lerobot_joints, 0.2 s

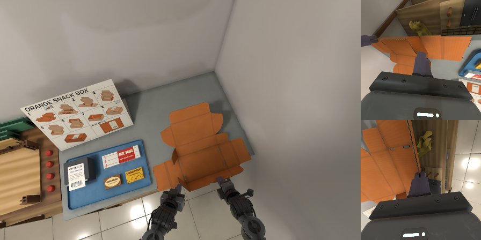R joints -29 14 -12 95 -14 -28 -90, 307 -170 50, 51 29 -81, -70 -41 -58, 2. L joints -31 9 -47 99 36 -28 16, 226 21 91, 57 -15 -80, -3 98 -21, 0. Torso joints 688. Base. Head 12 68. Camera 216 12 976, 37 8 -93, 21 -98 0
{"right_j1.pos": -28.9, "right_j2.pos": 14.0, "right_j3.pos": -12.1, "right_j4.pos": 95.2, "right_j5.pos": -13.7, "right_j6.pos": -27.6, "right_j7.pos": -90.5, "right_grip.pos": 3, "left_j1.pos": -31.4, "left_j2.pos": 8.5, "left_j3.pos": -46.7, "left_j4.pos": 98.5, "left_j5.pos": 36.0, "left_j6.pos": -28.1, "left_j7.pos": 15.7, "left_grip.pos": 0, "t1.pos": 688.3, "forward.pos": 0.0, "left.pos": 0.0, "turn_left.pos": 0.0, "pan.pos": 12.0, "tilt.pos": 67.9}

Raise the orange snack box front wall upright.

{"right_j1.pos": -28.6, "right_j2.pos": 14.0, "right_j3.pos": -12.1, "right_j4.pos": 95.1, "right_j5.pos": -14.2, "right_j6.pos": -28.4, "right_j7.pos": -90.1, "right_grip.pos": 0, "left_j1.pos": -34.7, "left_j2.pos": 10.2, "left_j3.pos": -48.4, "left_j4.pos": 88.5, "left_j5.pos": 40.8, "left_j6.pos": -6.1, "left_j7.pos": 20.0, "left_grip.pos": 0, "t1.pos": 688.1, "forward.pos": 0.1, "left.pos": 0.0, "turn_left.pos": 0.0, "pan.pos": 11.8, "tilt.pos": 68.0}
